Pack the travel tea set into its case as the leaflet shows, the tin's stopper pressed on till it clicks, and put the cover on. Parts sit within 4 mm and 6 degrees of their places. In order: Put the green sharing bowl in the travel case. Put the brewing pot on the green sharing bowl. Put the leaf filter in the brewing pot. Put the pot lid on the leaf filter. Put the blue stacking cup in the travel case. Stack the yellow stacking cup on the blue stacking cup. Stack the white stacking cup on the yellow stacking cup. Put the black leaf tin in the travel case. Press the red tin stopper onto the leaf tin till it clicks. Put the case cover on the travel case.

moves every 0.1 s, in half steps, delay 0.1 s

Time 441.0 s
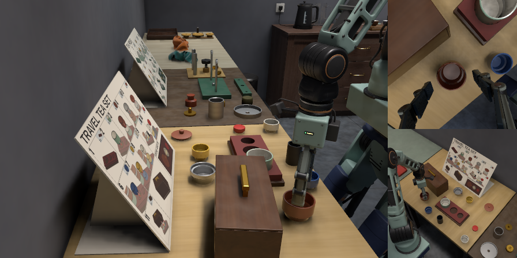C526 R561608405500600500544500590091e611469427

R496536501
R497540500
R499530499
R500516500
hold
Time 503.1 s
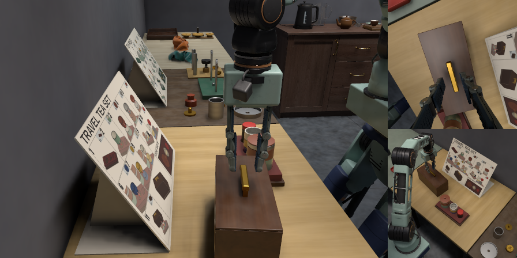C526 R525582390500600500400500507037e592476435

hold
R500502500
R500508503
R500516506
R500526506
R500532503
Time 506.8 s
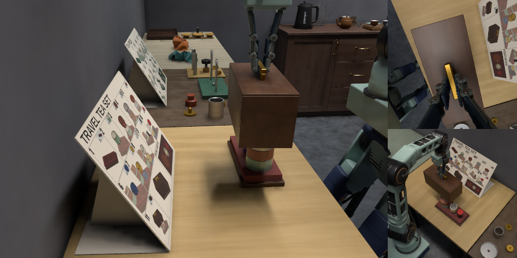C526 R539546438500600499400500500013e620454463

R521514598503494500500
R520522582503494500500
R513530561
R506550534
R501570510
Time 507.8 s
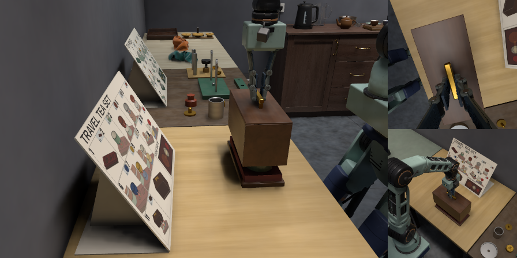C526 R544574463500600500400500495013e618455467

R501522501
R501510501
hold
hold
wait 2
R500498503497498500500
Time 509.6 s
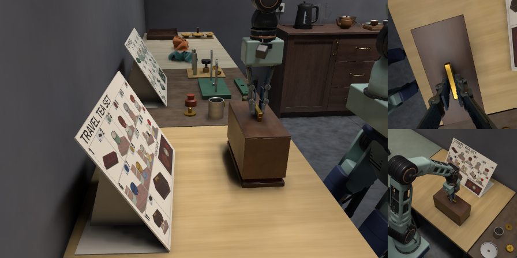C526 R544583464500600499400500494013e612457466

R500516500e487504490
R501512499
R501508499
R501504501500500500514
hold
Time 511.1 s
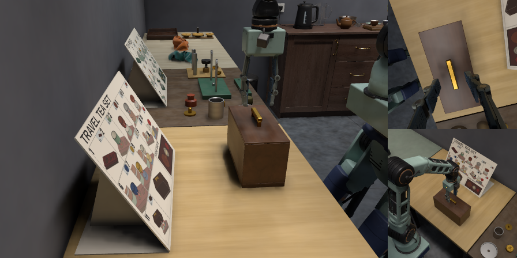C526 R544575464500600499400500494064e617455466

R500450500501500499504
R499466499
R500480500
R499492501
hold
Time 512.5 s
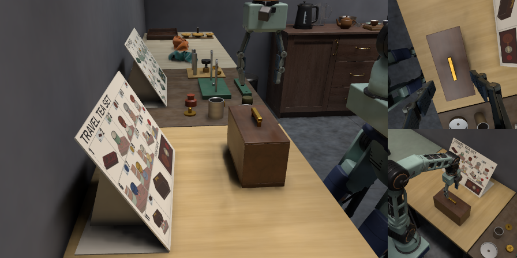C526 R544562464500600499400500494080e623453468

done
